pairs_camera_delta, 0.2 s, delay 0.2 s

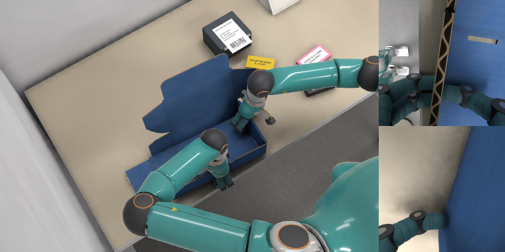R 176 -16 1708, -6 42 91, -72 61 -33, 7, tips 0 -4 124, 12 23 133, -12 17 131. L 81 150 1638, 8 46 88, -53 -73 43, 0, tips 0 7 127, 12 -8 129, -12 -10 129. Base. Camera 2315, -9 -47 -88

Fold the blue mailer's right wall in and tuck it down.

R: position x=-2 y=+2 z=+1 rotation rx=-1.6 ry=-1.8 rz=+4.5 grip=-7 thumb thumb_x=+0 thumb_y=+0 thumb_z=+0 index index_x=+0 index_y=-11 index_z=-5 middle middle_x=+0 middle_y=-9 middle_z=-4 | L: position x=-3 y=+3 z=-5 rotation rx=-1.1 ry=-0.1 rz=-0.6 grip=+7 thumb thumb_x=+0 thumb_y=+5 thumb_z=+0 index index_x=+0 index_y=-4 index_z=+0 middle middle_x=+0 middle_y=-4 middle_z=+0 | base forward=+0 left=+0 turn_left=+0.0
